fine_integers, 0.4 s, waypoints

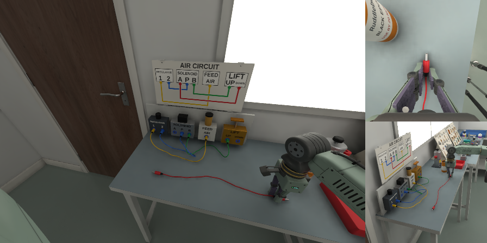R 627 -132 19, 2 -6 -100, -96 -29 0, 12. Base. Camera 233 44 517, 72 41 -55, 50 -87 0
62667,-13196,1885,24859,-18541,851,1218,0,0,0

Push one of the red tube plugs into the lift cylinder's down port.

62992,-12597,5063,26065,-17678,1970,35,12,6,-2
